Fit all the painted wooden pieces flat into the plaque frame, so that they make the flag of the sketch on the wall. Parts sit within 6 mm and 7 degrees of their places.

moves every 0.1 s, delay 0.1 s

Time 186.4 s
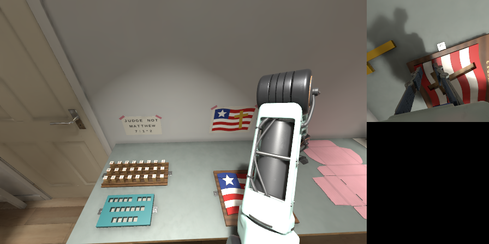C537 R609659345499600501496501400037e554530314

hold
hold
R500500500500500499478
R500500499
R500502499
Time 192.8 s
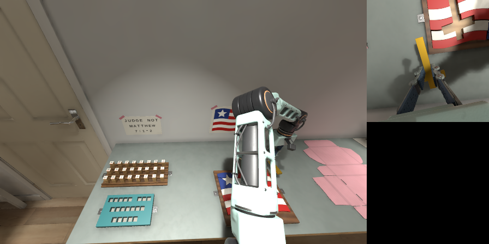C537 R618650367501600502401501483020e549547329

R465499450498497501500
R467499452499497500500
R470500456499498500500e480476480
R474503462498498501500
R480507470
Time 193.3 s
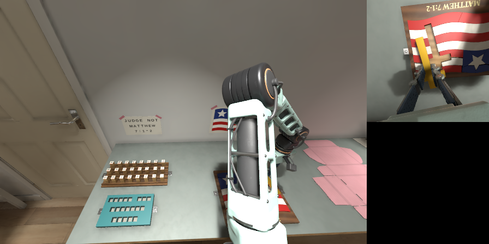C537 R601650341500600501402501478020e536529316

R487512479499499500500
R491514487
R496511494
R499506498
R500503499
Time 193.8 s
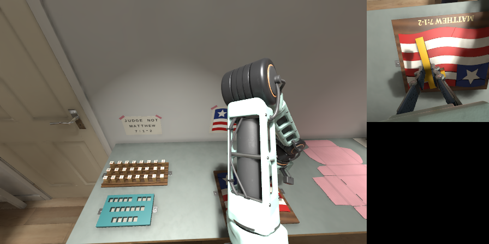C537 R595656333500600500403500477020e534526313

hold
hold
hold
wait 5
R500500501501499498500
R500499501502499493500
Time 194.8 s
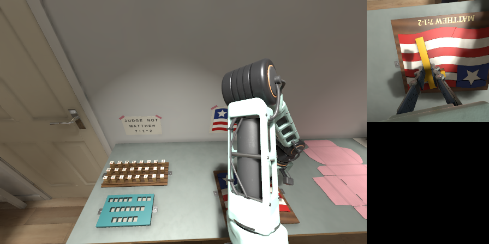C537 R595656332501600500403501477020e534526314

R499500501503500489500
R498502500503500487500
R498503500502500490500
hold
R500502501
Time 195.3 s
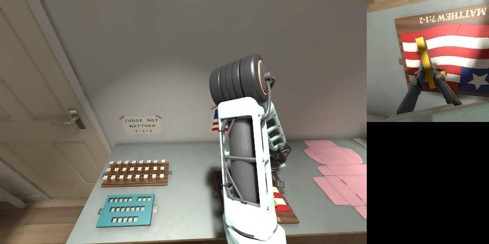C537 R595657333518598505405519477020e527523310

R501503500
R500503500
R499501500
R499500500
R499500500500500501500
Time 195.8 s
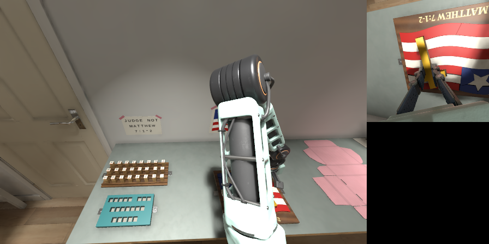C537 R595658333518598505404519477020e527524311

R499500500499500504500
R501501500498500508500
R502502500497500511500
R502502500497500511500
R502502500498500509500
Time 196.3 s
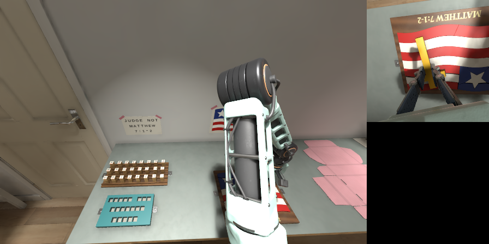C537 R595658333505600501403506476020e531526313

R501503500
R500503500
hold
R500500500500501500500
hold
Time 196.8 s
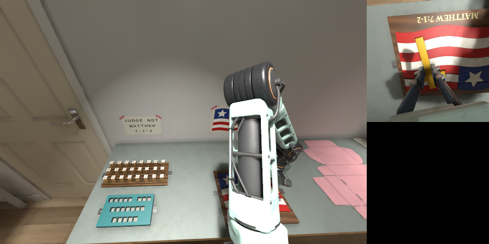C537 R595659333500600500403500476020e536528315

hold
hold
R500500500500500500510
R500500500500500500504
hold
hold
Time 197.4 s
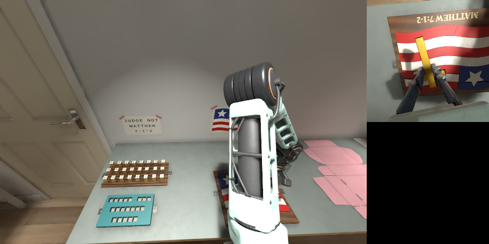C537 R595659333500600500403500477024e536528316

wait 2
R500498500
R500494500500500500540
R499485499500500500540
R498475497500500500540
R496465494500500499540
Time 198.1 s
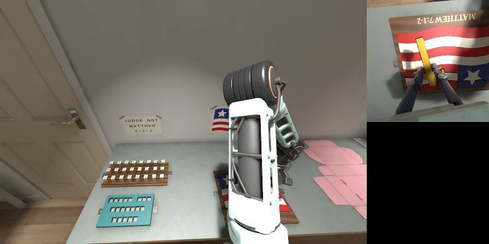C537 R595656333500600500403500477034e535526314

R493460491500500500540
R490459488500500500540
R489461485499500500540
R488467485499500500540
R490476487500500500534
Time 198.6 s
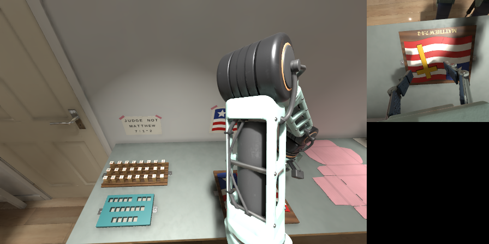C537 R591635327500600501403500477104e526514297

R494487492
R497494496
hold
R500499500
hold
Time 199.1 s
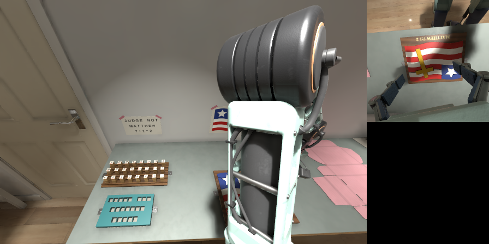C537 R588628323500600501403500477138e524509287

hold
hold
hold
hold
hold
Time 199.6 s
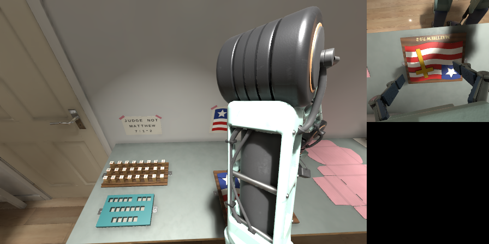C537 R588628323500600500403500477138e524509287

hold
hold
hold
hold
hold
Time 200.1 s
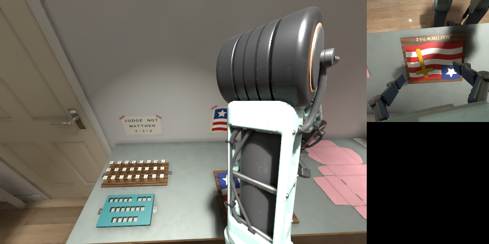C537 R588628323500600500403500477138e524509287

done
